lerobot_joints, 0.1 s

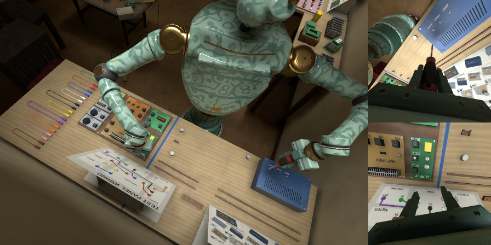R joints 39 59 -53 111 95 -105 77, 391 -318 131, 0 1 -100, 1 100 1, 54. L joints 63 77 -62 123 120 -92 -6, 376 296 273, 7 -29 -95, 98 22 0, 33. Torso joints 396. Base. Camera 660 -163 1034, -45 2 -89, -14 98 10
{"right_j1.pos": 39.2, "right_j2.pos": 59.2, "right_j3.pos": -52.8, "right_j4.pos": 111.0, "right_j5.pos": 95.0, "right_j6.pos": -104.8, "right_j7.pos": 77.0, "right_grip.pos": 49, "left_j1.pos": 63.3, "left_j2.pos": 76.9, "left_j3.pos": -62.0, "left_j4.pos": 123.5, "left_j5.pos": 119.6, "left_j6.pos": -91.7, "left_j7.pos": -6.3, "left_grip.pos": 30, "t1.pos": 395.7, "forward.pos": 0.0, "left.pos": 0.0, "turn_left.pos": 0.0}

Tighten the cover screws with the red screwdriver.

{"right_j1.pos": 39.2, "right_j2.pos": 59.2, "right_j3.pos": -52.8, "right_j4.pos": 111.0, "right_j5.pos": 95.0, "right_j6.pos": -104.9, "right_j7.pos": 77.1, "right_grip.pos": 49, "left_j1.pos": 59.8, "left_j2.pos": 85.3, "left_j3.pos": -62.0, "left_j4.pos": 130.0, "left_j5.pos": 119.9, "left_j6.pos": -86.9, "left_j7.pos": -12.4, "left_grip.pos": 21, "t1.pos": 395.7, "forward.pos": 0.1, "left.pos": 0.1, "turn_left.pos": 0.0}
